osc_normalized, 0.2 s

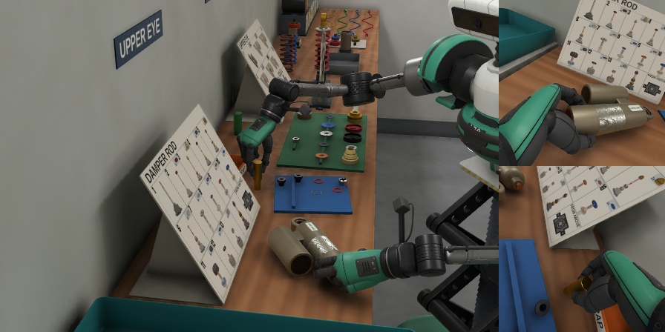R 612 -257 55, 0 0 -100, 94 35 0, 10, tips 15 29 124, 15 62 125, 7 45 62, -10 42 56, -22 42 51. L 607 195 29, 0 -82 -57, -100 -1 0, 49, tips 14 -13 124, 24 -77 126, 6 -76 125, -10 -43 56, -22 -42 51. Base. Camera 1161 1252 767, -30 -87 -40, -94 33 0

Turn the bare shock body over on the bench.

[0.000, 0.000, 0.000, 0.000, 0.000, 0.000, 1.00, 0.000, 0.000, 0.000, 0.000, 0.000, 0.000, 0.000, 0.000, 0.000, 0.000, 0.000, 0.000, 0.000, 0.000, 0.000, -0.114, -0.013, -0.005, -0.033, 0.006, 0.229, 0.29, 0.000, 0.000, 0.000, 0.000, 0.000, 0.000, 0.000, 0.000, 0.000, 0.000, 0.000, 0.000, 0.000, 0.000, 0.000, 0.000, 0.000, 0.000]
